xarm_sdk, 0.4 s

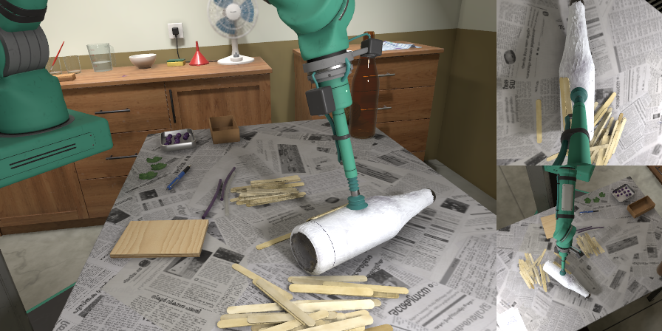R 236 -718 820, 1 -26 -97, -17 -95 25, 0. Camera -242 -913 1122, 69 60 -41, 64 -77 -6
arm.set_servo_cartesian([235.9, -718.3, 820.3, 165.3, -3.1, -9.5])
arm.set_gripper_position(0)

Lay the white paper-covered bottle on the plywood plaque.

arm.set_servo_cartesian([234.1, -716.0, 834.2, 165.1, -3.3, -9.5])
